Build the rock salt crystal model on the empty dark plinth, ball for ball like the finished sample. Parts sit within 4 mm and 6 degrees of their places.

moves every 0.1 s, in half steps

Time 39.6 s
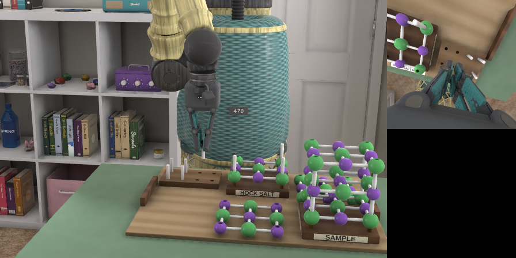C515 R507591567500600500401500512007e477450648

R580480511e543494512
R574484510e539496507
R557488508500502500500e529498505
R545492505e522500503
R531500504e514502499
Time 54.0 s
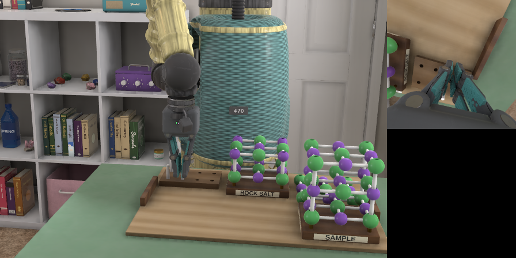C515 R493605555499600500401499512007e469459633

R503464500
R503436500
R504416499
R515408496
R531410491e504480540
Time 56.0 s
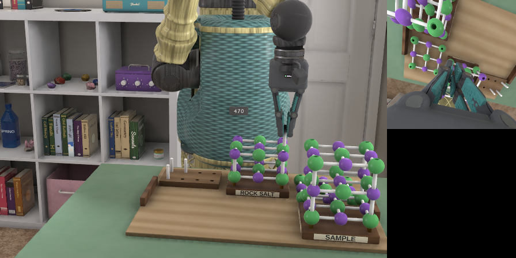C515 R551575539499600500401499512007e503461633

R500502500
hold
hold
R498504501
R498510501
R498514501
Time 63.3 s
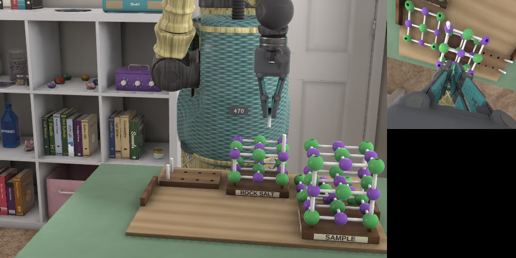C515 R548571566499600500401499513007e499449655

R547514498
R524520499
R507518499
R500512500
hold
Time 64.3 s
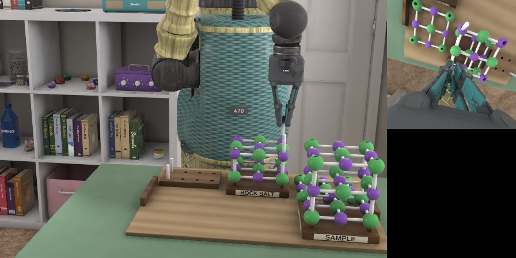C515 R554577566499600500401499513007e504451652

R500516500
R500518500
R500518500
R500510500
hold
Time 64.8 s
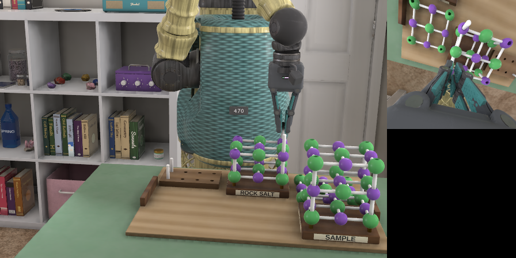C515 R554580566499600500401499513007e505452650

R500502500
hold
R500502500500500500515
hold
hold
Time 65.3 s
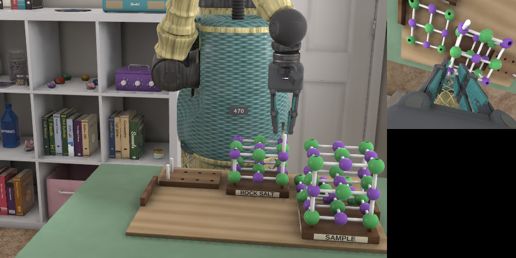C515 R554581566499600500401499513022e505452650

hold
hold
hold
R500484500
R500464500
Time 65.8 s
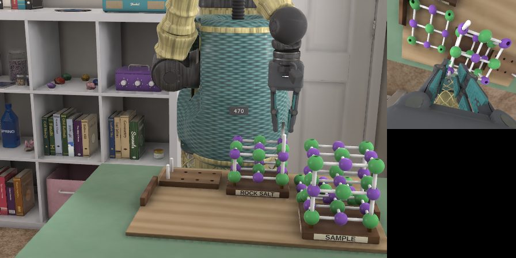C515 R554579566499600500401499513022e505452650

R498436501
R492422499
R461440495
R429476490e445490505
R412510485
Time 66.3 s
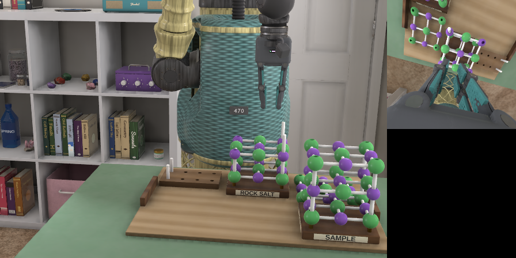C515 R544565565499600500401500513022e496448657

R408532486
R410538489
R410540489
R408540486
R408540486
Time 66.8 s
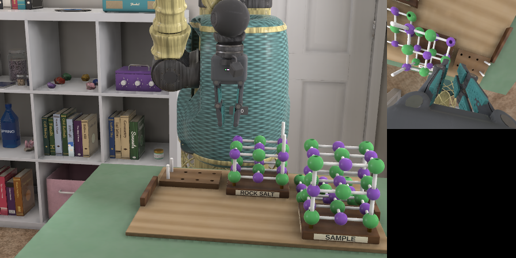C515 R518576561500600500401500513022e482449652

R409538488
R410538489
R410538487e451512480
R412538488e450514478
R417540489e455516479
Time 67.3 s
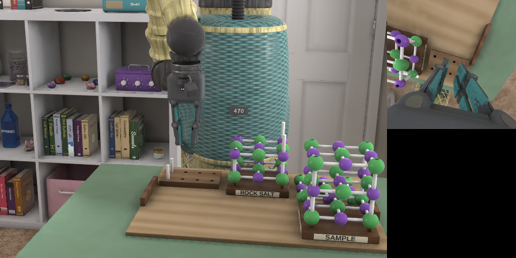C515 R494587558500600500401500513022e468452646

R430542492e466516476
R452544494e480516475
R475544497e495514474
R489536499e503512478
R497524500e504508486
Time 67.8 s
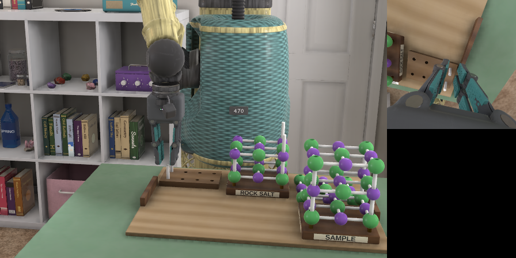C515 R484597556500600500401500512022e462456640

Re504504492
R501502502
hold
hold
R500514500
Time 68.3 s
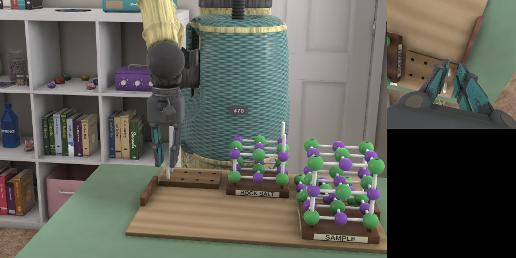C515 R484599556499600500401499512022e463456639

R500528500
R502530499
R502522499
R501512502
hold
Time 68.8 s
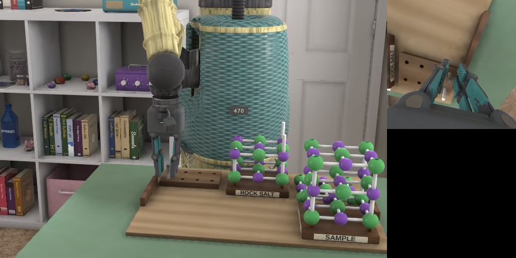C515 R484605556499600500401499512022e464459635

hold
R500498500500500500478
hold
hold
hold
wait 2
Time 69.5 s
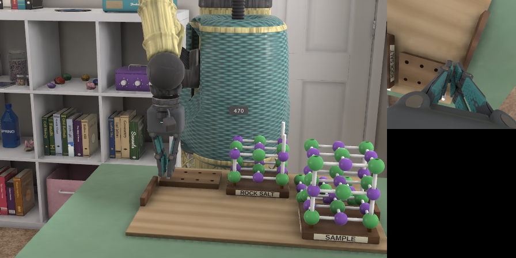C515 R484604556499600500401499512007e464458635

R500484500
R502464499
R503436500
R509418498
R528416490e507478541
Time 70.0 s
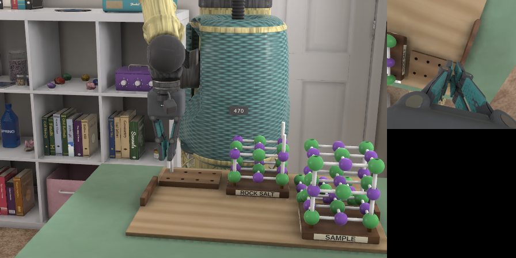C515 R485592556499600500401500512007e463454643

R552426482e521486524
R573444473e537494504
R585458469e548500490
R589468468e550504483
R589470468e550506483
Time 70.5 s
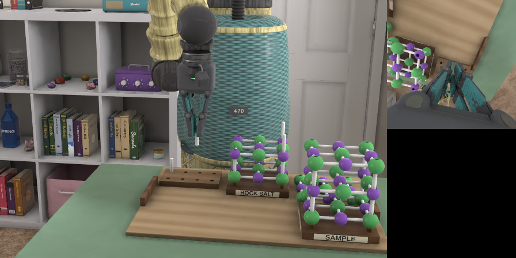C515 R504577549499600500401499512007e474453644

R582470471e546508484
R576474473e542508485
R561488477e535510483
R545504482e526510482
R525516490e515508483
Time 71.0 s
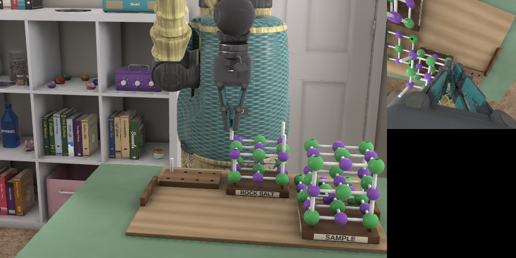C515 R523573543499600500401499513007e485455639

R509516498e505506491
R500510500e500502497
Re499500498
hold
hold
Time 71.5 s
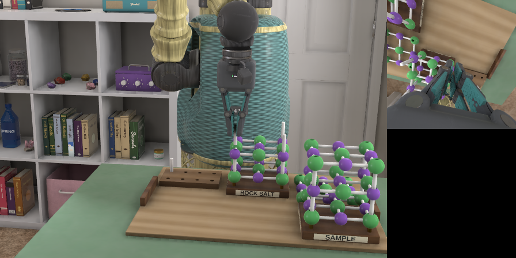C515 R524575542499600500401499512007e486456638

R500504503
R500508503
R500512500
R500516500
R500520500
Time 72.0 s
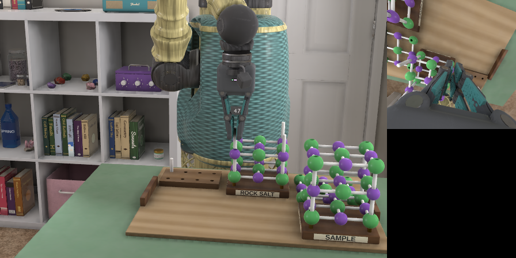C515 R524578542499600500401499512007e486456637

R500518500
R500510500
hold
hold
hold
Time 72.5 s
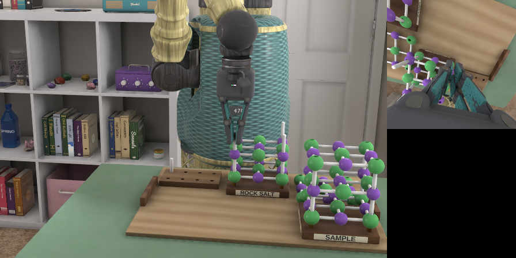C515 R523580542499600500401499512007e486457636

R501502502500500500515
hold
hold
hold
hold
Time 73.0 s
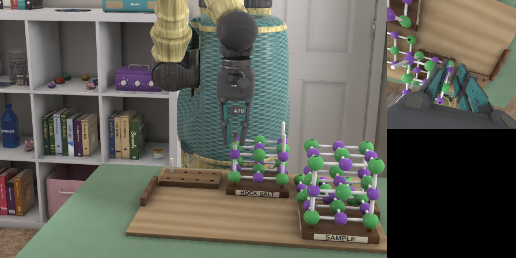C515 R524581542499600500401499512022e486457636

hold
R500484500
R500464500
R497438502
R491426507
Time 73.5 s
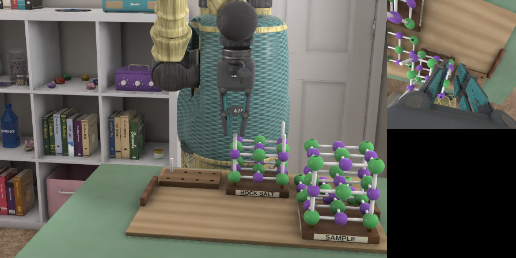C515 R523575542499600500401499512022e485455639

R466456524
R439502543
R427532550e451486531
R427540553e453490527
R430542553e456492525
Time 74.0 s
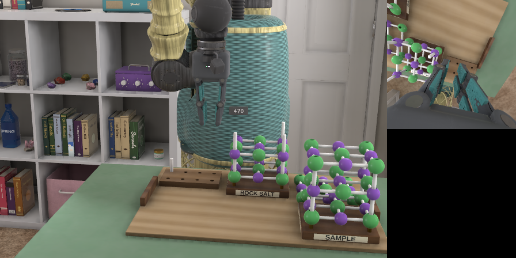C515 R508573553500600500401500513022e475450649

R430544553e459492522
R428546551e462494520
R432548549e464498516
R445554541e472502504
R458560531e483506488
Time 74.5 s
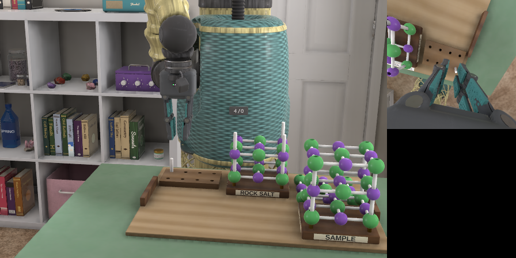C515 R491584565500600500401500513022e464449653

R474558518e494510477
R486550508e502512473
R494536505e505510478
R498522501e506506485
R501510502e504502492
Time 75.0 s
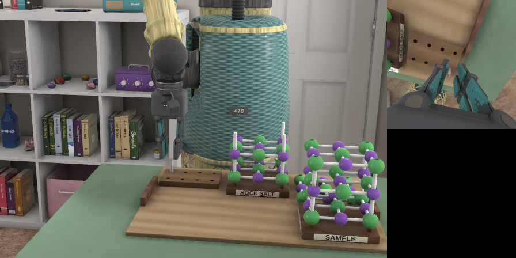C515 R486597569500600500401500512022e463452647

Re503500498
hold
hold
R500514500
R500530500
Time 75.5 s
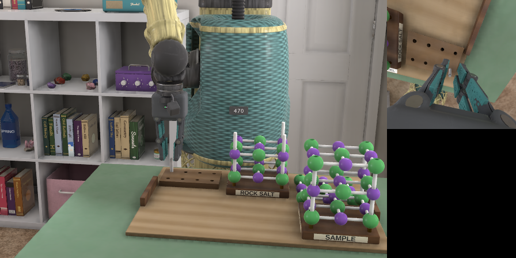C515 R486599569499600500401499513022e464452646

R500532500
R500522500
R501510502
hold
hold
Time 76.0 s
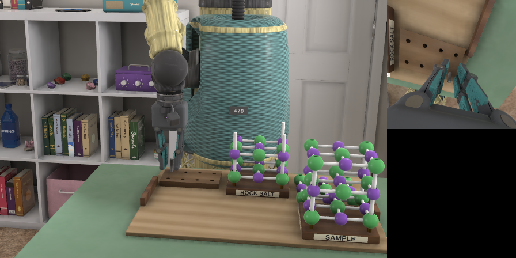C515 R486605569499600500401499513022e465454642

R500498500498500501478
hold
hold
hold
hold
hold
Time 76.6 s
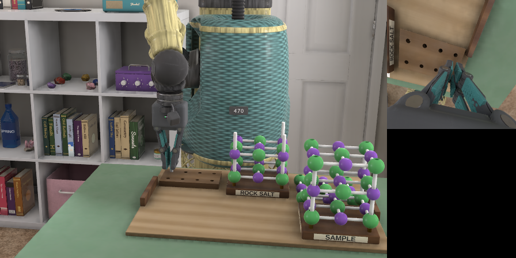C515 R486604569499600500401499513007e466454642

R502484499
R502466499
R504440502
R511422501e485478552
R534422501e499480547
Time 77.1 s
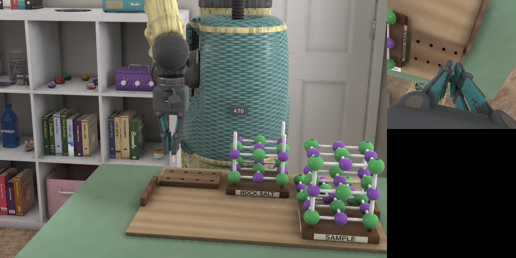C515 R486595569499600499401499513007e464450651

R558434500e524484534
R581448500
R591458502
R590462501502498499500
R588462502
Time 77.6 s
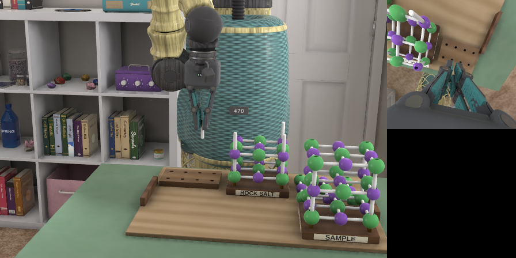C515 R505580569498600500401498513007e475446658

R584464500
R577470500
R562486502
R544502501
R526514500
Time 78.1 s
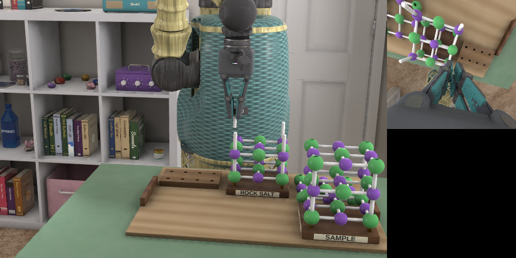C515 R526573570498600500401498512007e486446659

R510516500
R500510500
hold
R500500500
hold
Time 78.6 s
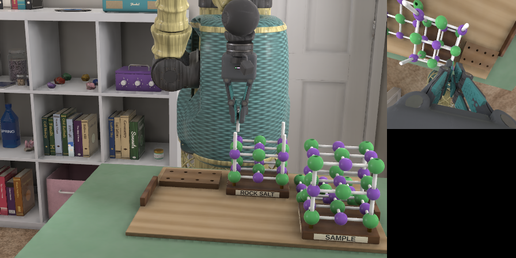C515 R527575570499600500401499512007e486447657

hold
R500504500
R498508501
R500514500
R500516500
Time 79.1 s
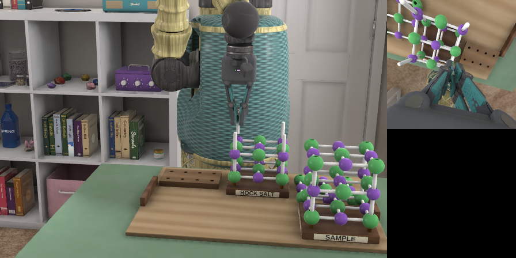C515 R527577570499600500401499512007e487447656

R500518500
R500516500
R501510502
R501504502
hold
